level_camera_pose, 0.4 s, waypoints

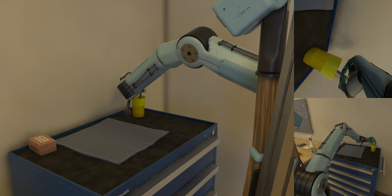R -29 330 1376, 64 23 73, -75 0 66, 0, tips 16 35 106, 19 56 108, 6 45 63, -10 43 56, -22 42 51. Camera 449, 0 26 97, 100 1 0
R493583594564523573425500566000t500500500i500500500m500500500r500500500l500500500

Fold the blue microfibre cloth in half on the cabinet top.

R493583594565524573425500567017t500488501i498514500m500499506r500498505l500499502
